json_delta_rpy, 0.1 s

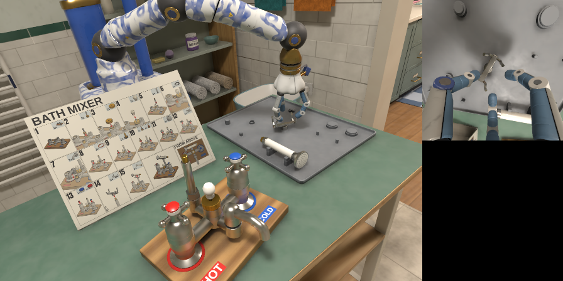R 517 381 76, -11 6 -99, 90 -41 -13, 52, tips 0 -34 147, 29 17 147, -30 17 146. Base. Camera 1070 -242 498, -74 43 -52, 56 81 -13

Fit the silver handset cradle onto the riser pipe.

{"arm": {"position": {"x": -1.0, "y": 0.0, "z": -4.3}, "grip": 0.36}}
